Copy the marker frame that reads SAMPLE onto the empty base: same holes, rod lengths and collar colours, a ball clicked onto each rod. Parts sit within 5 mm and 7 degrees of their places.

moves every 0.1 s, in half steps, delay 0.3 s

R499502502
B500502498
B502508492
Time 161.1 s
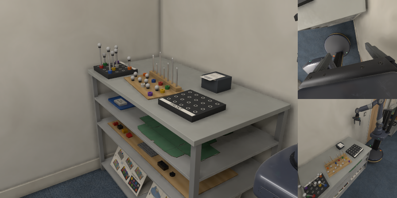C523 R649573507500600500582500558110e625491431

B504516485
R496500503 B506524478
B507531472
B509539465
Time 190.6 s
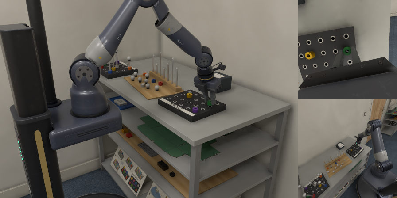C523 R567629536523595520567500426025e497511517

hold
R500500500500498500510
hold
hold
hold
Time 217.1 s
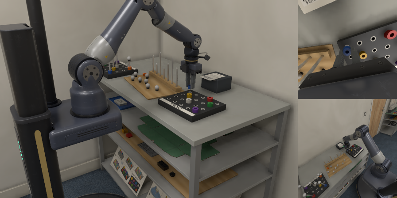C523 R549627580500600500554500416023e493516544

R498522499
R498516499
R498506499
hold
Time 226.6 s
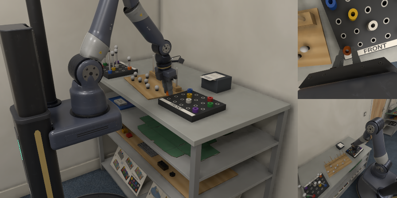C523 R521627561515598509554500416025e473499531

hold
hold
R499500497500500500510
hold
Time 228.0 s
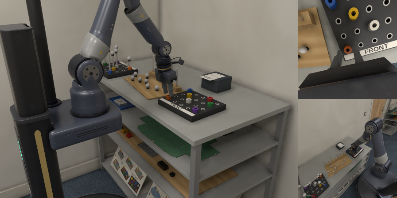C523 R521627561515598509554500416035e472498531

R451494596497500505500
R452500599497500505500
R451504596497500505500
R451506596496500507500
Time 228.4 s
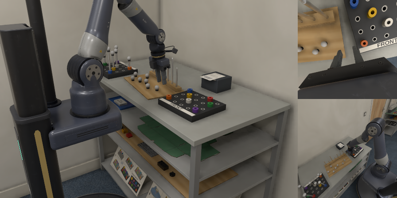C523 R513618578512599507554500416035e465497535

R451506596498500508500
R450506598499500506500
R452508594497500505500
R453510595497500505500
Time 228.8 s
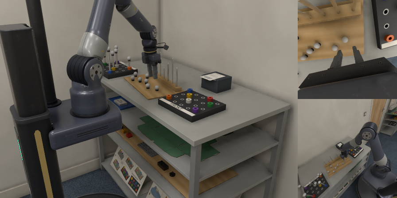C523 R502618599508600504554499416035e463501547

R453518595499500506500
R455526587499500506500
R465534563
R481536537499498502500
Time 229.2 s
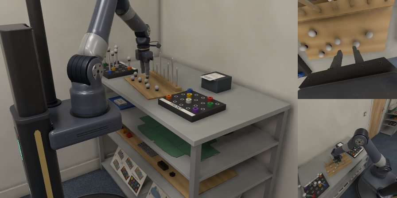C523 R491620621503600501554499416035e461508561

R493522514
R499506502502500501500
hold
hold
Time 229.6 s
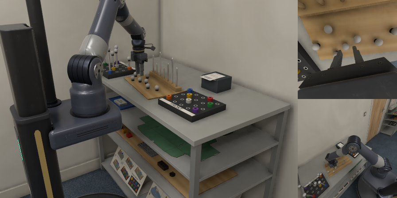C523 R483627636501600499554499416035e460518572

hold
R499498497
hold
R500496496
hold
R499498497
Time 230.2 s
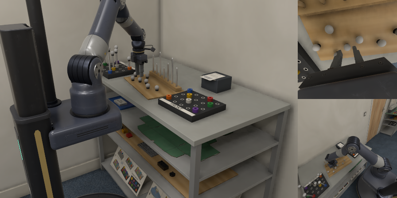C523 R483628636500600500554500416035e460518573

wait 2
R501512498
R501528498
R501534498
R501528498
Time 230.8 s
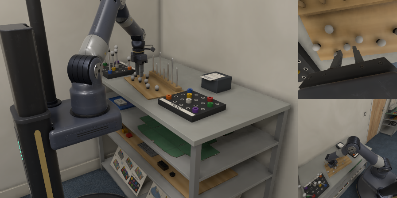C523 R483628636500600500554500416035e460518572

R499516497
hold
hold
R501498498500500500478
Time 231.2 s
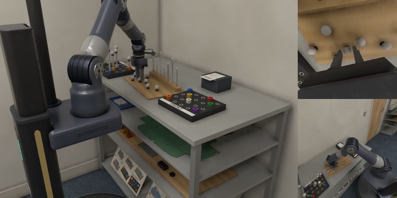C523 R483635636500600500554500416035e461521575

hold
hold
hold
hold
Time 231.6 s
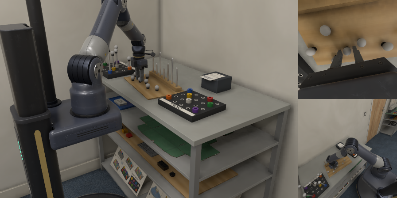C523 R483635636500600500554500416031e462522575

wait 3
R505474498
R515446497
R540428496
R565426495
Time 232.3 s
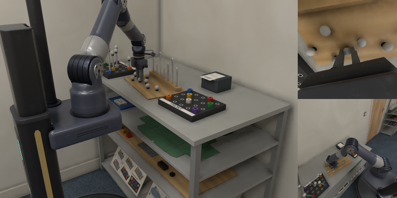C523 R483635636500600500554500416023e462522576

R583428495
R590434495
R591438493
R589446494
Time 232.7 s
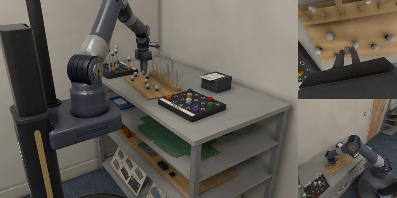C523 R492622636500600500554500416023e464517570

R573466494
R551488497
R527498496
hold
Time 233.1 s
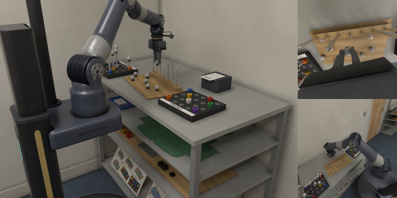C523 R512609635500600500554500416023e472518567

hold
hold
R498514499
R500526500
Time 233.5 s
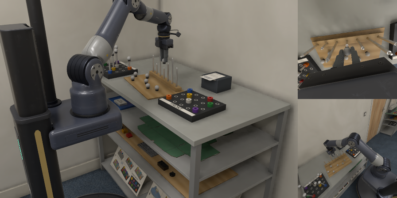C523 R519607635500600500554500416023e475521568

R499526497
R499518497
R499516497
R499518497
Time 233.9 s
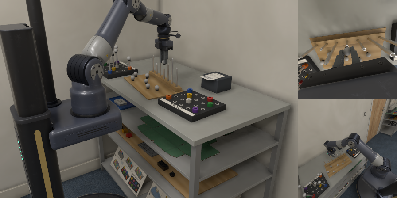C523 R519610635500600500554500416023e476522568

R499524497
R499526497
R498526495
R498520495
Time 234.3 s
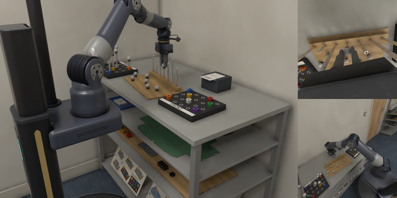C523 R519615635500600500554500416023e476523569

R498502495
R498480495
R499458497
R499446497
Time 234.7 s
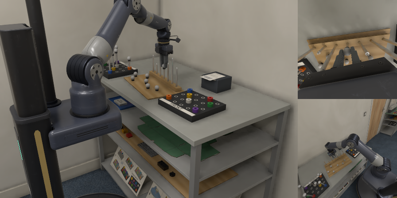C523 R519616635501600501554500416023e476523570

R499462497
hold
hold
R499498497
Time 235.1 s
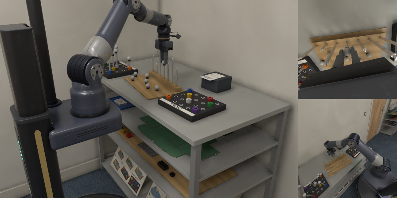C523 R519609635500600500554500416023e475521568

R500494496
R506474492
R516456486
R541460465
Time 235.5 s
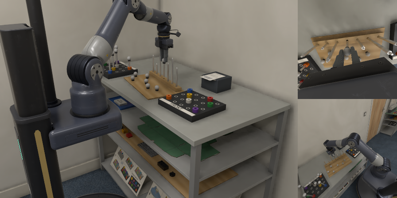C523 R519607635500600500554500416023e475521568

R563476443
R568488420
R560494409
R552498403
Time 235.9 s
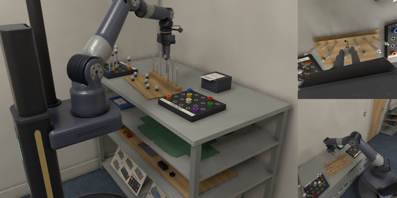C523 R523601632500600500554500416023e476519565

R547500400
R541500398
R538500396
R536500399
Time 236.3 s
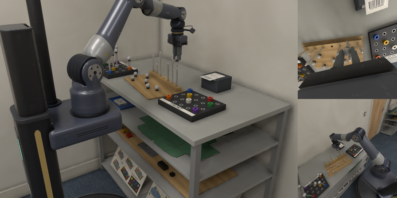C523 R537600613500600500554500416023e481514555

R534500398
R535498397
R536498395
R536500399
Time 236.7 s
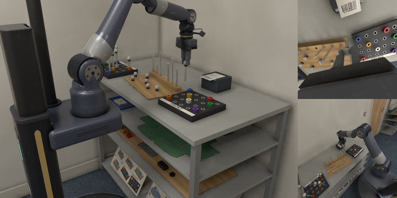C523 R546600592500600500554500416023e483509544

R537500398
R534500398
R535502397
R537502398
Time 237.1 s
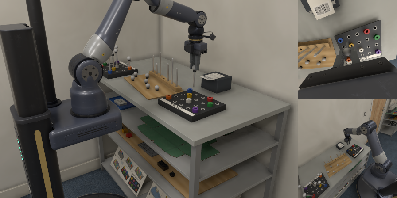C523 R554600569500600500554500416023e485506534

R534506403
R525514425
R517520450
R507514477
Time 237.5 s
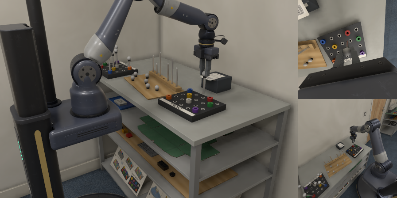C523 R562601547500600500554500416023e489506525

hold
hold
hold
hold
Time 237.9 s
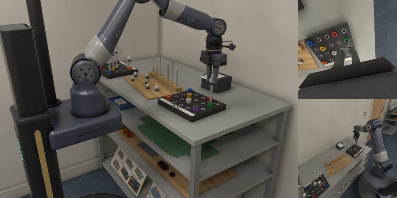C523 R566604535500600500554500416023e492508520

hold
hold
R497500501
hold
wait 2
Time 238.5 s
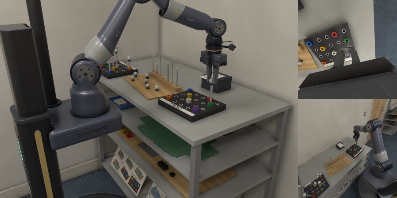C523 R566604536500600500554499416023e492508520

R500502500502500501500
R502508501504500500500
R500512500
R498514499
R498516499
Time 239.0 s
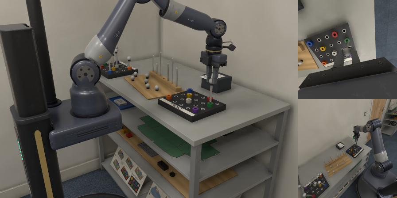C523 R566605536500600500554500416023e492508520

R498518499
R498520499
R498522499
R498524499
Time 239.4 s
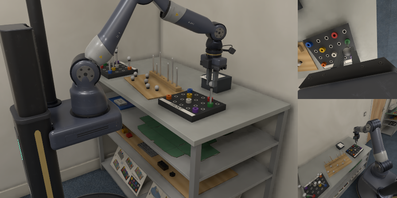C523 R566609536500600502554501416023e493509520

R498524499
R500520500
R498514499
hold
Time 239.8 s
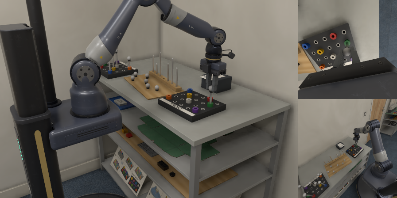C523 R566614536500600501554501416023e495510521

R498500499
hold
hold
R500500500500500500512
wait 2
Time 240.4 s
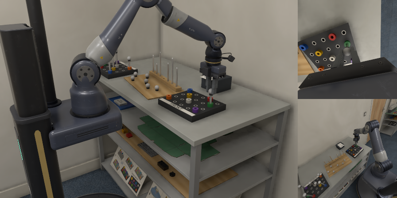C523 R566617536500600501554501416023e497512521

R498498499
hold
hold
R498476499
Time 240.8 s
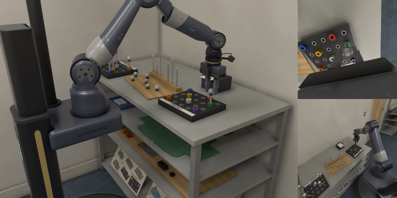C523 R566617536500600501554501416035e497512521

R496452503
R481436524
R462436548
R447458567
R438482581
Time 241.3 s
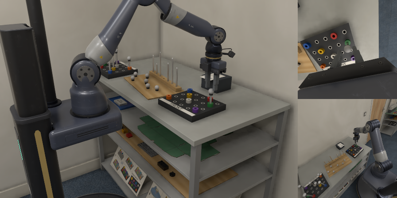C523 R566610537500600501554501416035e495510521

R435500588
R436508586
R436514586500500500500
R436516586
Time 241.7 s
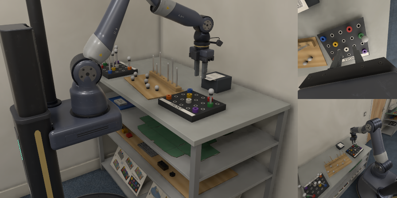C523 R554603553501600501554501416035e485504526

R436516586
R433516587
R436516586
R437516584
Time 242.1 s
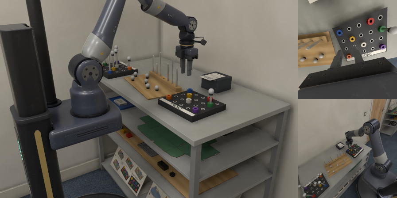C523 R540606572501600501554500416035e479502533

R437516584
R436514586500500500500
R436514586
R438514585
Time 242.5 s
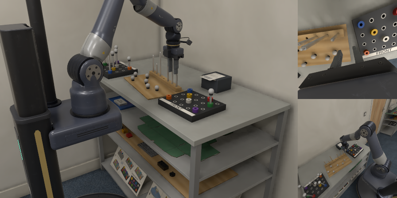C523 R526610591501600501554500416035e475503542

R438516585
R440516586
R441516589
R445514591
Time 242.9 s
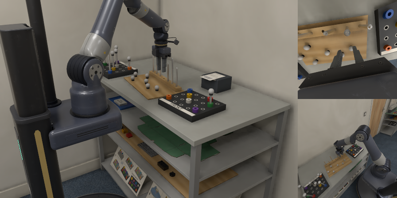C523 R513613610501600500554500416035e471507552

R453514593
R460516596
R470524597
R479532593500500500500
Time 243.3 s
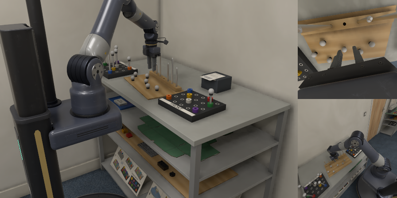C523 R500617630501600500554500416035e467513564

R488540563
R495542531
R500526509502500501500
hold
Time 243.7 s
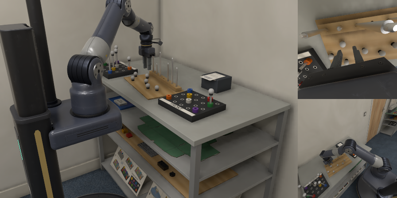C523 R494623651501600499554499416035e465527578

hold
hold
hold
hold
hold
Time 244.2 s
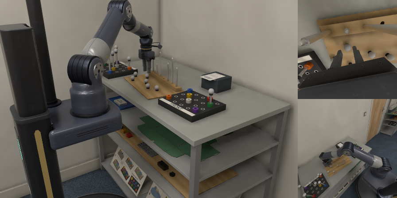C523 R494628653500600499554500416035e466533582

R500498496
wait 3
R499512497
R499526497
R501532498
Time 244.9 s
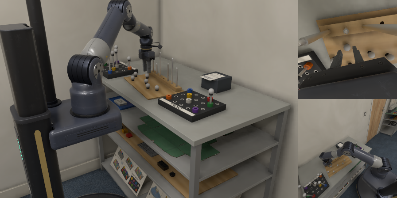C523 R494628653500600500554500416035e466532582

R501526498
R499514497
hold
hold
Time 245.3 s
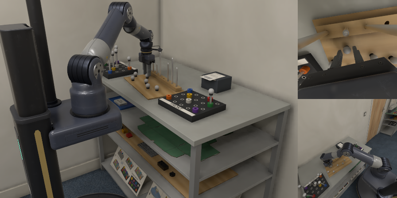C523 R494634653500600499554499416035e467535583

R499498497500500500478
hold
hold
hold
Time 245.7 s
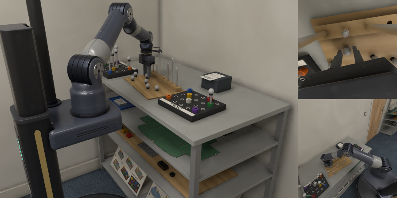C523 R494635653500600500554500416034e467536584

hold
hold
R501470498
R503440499
R510412503
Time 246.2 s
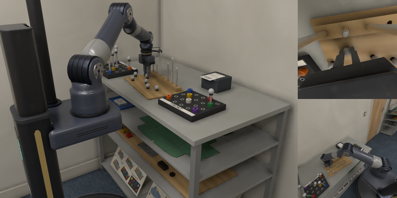C523 R494635653500600499554499416023e467536584

R521400504
R542400510
R558416514
R557452516
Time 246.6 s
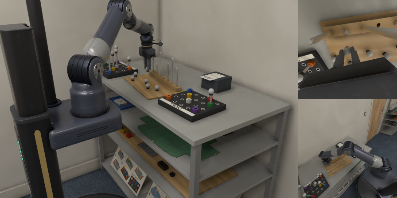C523 R495621653500600500554500416023e466531581

R544486511
R524500506
hold
hold
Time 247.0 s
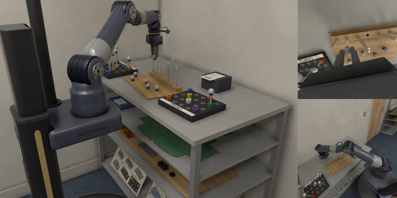C523 R506607657500600499554500416023e471533581

hold
R498512499
R498526499
R501526498
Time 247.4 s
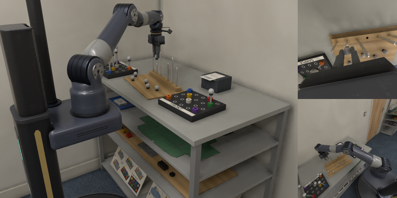C523 R508607657500600499554499416023e472537582

R499518497
R499518497
R499520497
R499524497
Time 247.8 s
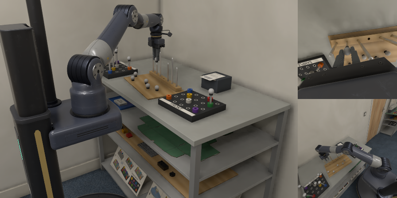C523 R508612658500600499554499416023e473538582

R499524497
R500526496500500500500
R500520496
R500502496
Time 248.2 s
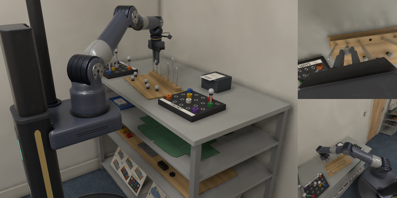C523 R508615658500600500554500416023e473539583

R500480496
R500456496
R499444497
R499464497
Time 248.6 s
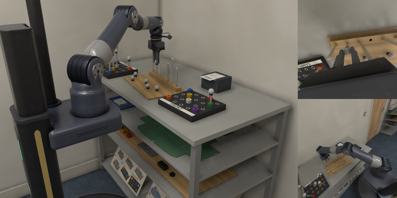C523 R508615658500600500554500416023e473539583

hold
hold
hold
R487482482
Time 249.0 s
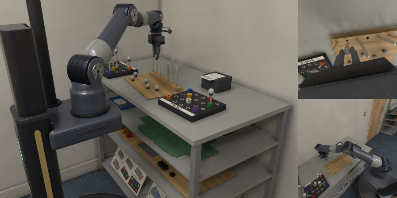C523 R508607658500600500554500416023e472537582

R473470466
R454470440
R444484420
R461488401
R486490392
